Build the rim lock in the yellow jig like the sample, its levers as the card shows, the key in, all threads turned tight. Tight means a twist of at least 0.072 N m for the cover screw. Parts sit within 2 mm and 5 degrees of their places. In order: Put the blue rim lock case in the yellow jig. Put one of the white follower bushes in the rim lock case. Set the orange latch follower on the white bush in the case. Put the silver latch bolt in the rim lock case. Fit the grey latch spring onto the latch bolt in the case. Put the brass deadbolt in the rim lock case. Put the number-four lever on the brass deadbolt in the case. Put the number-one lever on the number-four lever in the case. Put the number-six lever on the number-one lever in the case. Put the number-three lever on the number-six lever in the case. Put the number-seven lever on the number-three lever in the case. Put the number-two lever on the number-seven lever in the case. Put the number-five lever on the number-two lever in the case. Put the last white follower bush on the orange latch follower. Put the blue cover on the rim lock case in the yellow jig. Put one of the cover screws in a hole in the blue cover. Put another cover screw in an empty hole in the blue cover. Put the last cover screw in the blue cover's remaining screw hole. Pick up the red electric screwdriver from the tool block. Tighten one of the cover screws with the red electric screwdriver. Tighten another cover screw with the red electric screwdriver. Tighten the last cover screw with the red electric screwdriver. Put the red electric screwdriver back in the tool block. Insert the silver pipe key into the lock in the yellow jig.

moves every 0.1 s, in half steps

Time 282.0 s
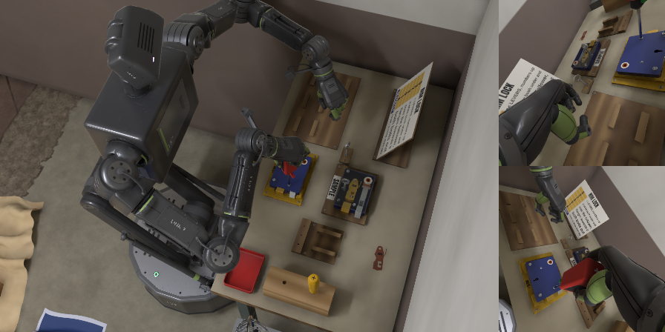C562 R498889461500600501595500532035t510521624i524570625m507573626r490543556l478542551e453868384 L532915516500600501450499587011t518471606i518434608m506457574r490460566l479461560e465868587

hold
hold
hold
R497498500502488499500
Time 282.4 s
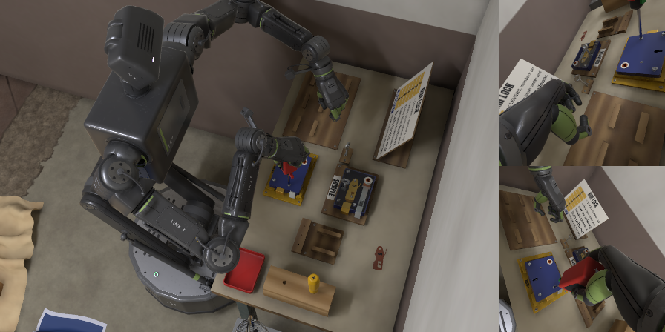C562 R498889461500600500595500531035t513521624i524571626m506572626r490543556l478542551e453868385 L532915516500600501450499587011t518471606i518434608m506457574r490460566l479461560e465868587

R497496500502474499500
R499494498500474500500
R499492498500482500500
R497486500502488499500
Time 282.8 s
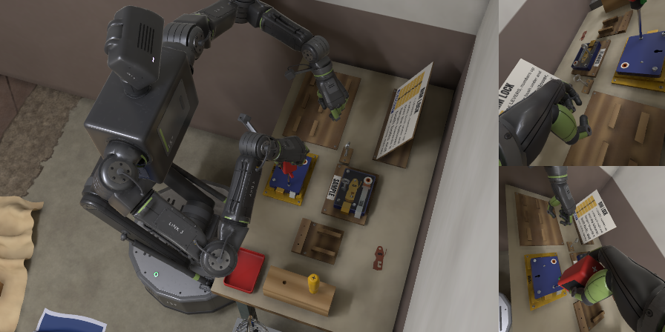C562 R498889461499600500588500547035t520521624i523572626m505570625r490543556l478542551e452867382 L532915516500600501450499587011t518471606i518434608m506457574r490460566l479461560e465868587

R496478501t502536487i498480494m500484493
R483472505500506500500
R468474509501514502500
R457480514501520502500t499536487m500485494
